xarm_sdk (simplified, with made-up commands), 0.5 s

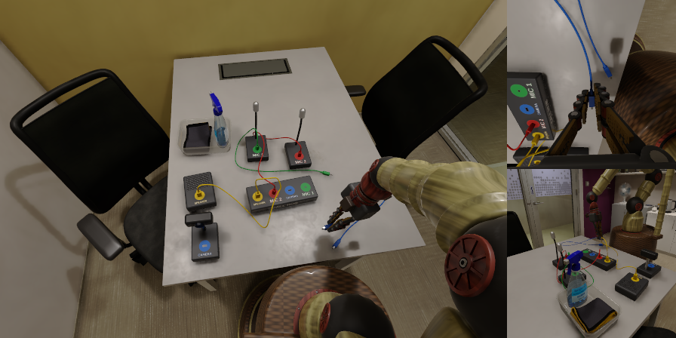R 315 -51 97, -11 20 -97, -94 -35 3, 11. Base. Head 3 58. Camera 40 195 851, 53 3 -85, 5 -100 0
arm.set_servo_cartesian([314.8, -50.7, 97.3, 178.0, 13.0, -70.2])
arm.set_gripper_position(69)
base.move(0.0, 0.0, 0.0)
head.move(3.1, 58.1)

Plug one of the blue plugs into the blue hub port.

arm.set_servo_cartesian([332.7, -35.3, 144.2, 161.8, 17.6, -106.1])
arm.set_gripper_position(0)
base.move(0.1, -0.1, 0.0)
head.move(2.9, 58.1)
